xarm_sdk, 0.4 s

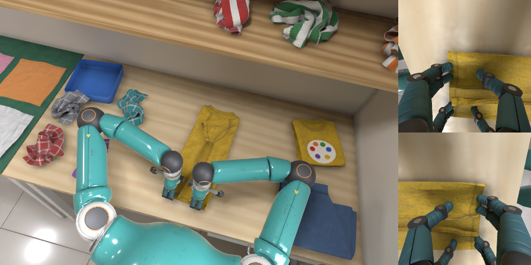R 338 -12 802, 1 0 -100, -100 1 -1, 43, tips 0 -30 146, 12 30 147, -12 30 147. L 342 96 804, 1 1 -100, 100 -3 1, 42, tips 0 30 145, 12 -29 146, -12 -29 146. Base. Camera -24 -62 1842, 52 11 -84, 30 -95 6
right.set_servo_cartesian([338.2, -11.8, 801.8, -179.2, 0.1, -90.8])
right.set_gripper_position(289)
right.move_thumb(0.0, -30.4, 145.8)
right.move_index(11.5, 29.7, 146.8)
right.move_middle(-11.5, 29.5, 146.7)
left.set_servo_cartesian([342.3, 95.8, 803.6, 179.3, -0.4, 88.0])
left.set_gripper_position(286)
left.move_thumb(0.0, 30.3, 145.1)
left.move_index(11.5, -29.3, 146.2)
left.move_middle(-11.5, -29.3, 146.4)
base.move(0.0, 0.0, 0.0)

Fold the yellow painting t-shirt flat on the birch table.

right.set_servo_cartesian([338.2, -11.8, 798.2, -179.2, 0.1, -90.8])
right.set_gripper_position(287)
right.move_thumb(0.0, -30.2, 145.8)
right.move_index(11.5, 29.1, 146.8)
right.move_middle(-11.5, 30.0, 146.7)
left.set_servo_cartesian([342.0, 95.7, 799.3, 179.2, -0.4, 88.0])
left.set_gripper_position(287)
left.move_thumb(0.0, 30.8, 145.2)
left.move_index(11.5, -29.5, 146.2)
left.move_middle(-11.5, -29.4, 146.4)
base.move(0.1, -0.3, 0.0)
